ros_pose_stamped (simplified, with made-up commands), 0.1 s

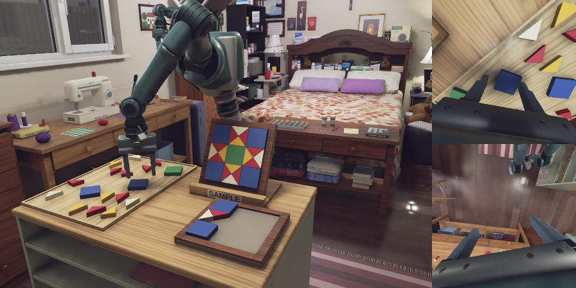R 343 -330 380, 0 0 -100, 0 100 0, 110. L 194 532 60, -1 0 -100, 95 32 -1, 66. Base. Camera -173 1464 461, 13 -94 -31, -99 -13 -3
right_pose: {position: {x: 0.3430, y: -0.3299, z: 0.3799}, orientation: {x: 0.000, y: 1.000, z: 0.000, w: 0.000}}
right_gripper: {position: 0.1100}
left_pose: {position: {x: 0.1936, y: 0.5324, z: 0.0599}, orientation: {x: -0.585, y: -0.811, z: 0.002, w: 0.004}}
left_gripper: {position: 0.0658}
base: {forward: 0.0000, left: 0.0000, turn_left: 0.000}

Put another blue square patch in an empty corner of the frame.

right_pose: {position: {x: 0.3431, y: -0.3298, z: 0.3803}, orientation: {x: 0.000, y: 1.000, z: 0.000, w: 0.000}}
left_pose: {position: {x: 0.2089, y: 0.5224, z: 0.0489}, orientation: {x: -0.630, y: -0.777, z: -0.002, w: 0.002}}
base: {forward: -0.0003, left: 0.0000, turn_left: 0.000}
